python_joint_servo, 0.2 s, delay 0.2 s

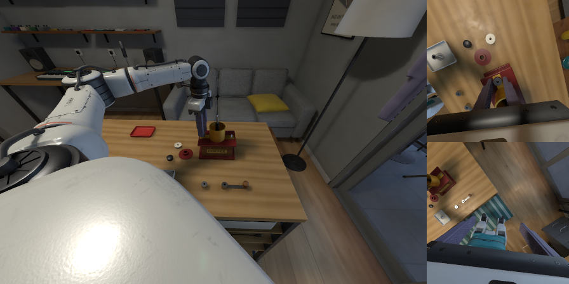R joints 153 10 -116 76 -29 99 -124, 370 -40 435, 0 0 -100, 0 -100 0, 128. L joints 94 76 -90 95 91 -93 139, 434 462 125, 0 0 -100, 86 51 0, 30. Torso joints 396. Base. Head 47 42. Camera 127 61 511, 51 54 -67, 73 -68 0
right.servo_j([2.668, 0.178, -2.019, 1.333, -0.506, 1.724, -2.162])
right.gripper.move(0.128)
left.servo_j([1.633, 1.332, -1.573, 1.653, 1.590, -1.624, 2.424])
left.gripper.move(0.030)
torso.move(0.396)
base.move(0.000, 0.000, 0.000)
head.move(0.821, 0.732)

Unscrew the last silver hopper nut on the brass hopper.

right.servo_j([2.668, 0.178, -2.018, 1.331, -0.506, 1.727, -2.163])
left.servo_j([1.622, 1.329, -1.559, 1.652, 1.588, -1.630, 1.470])
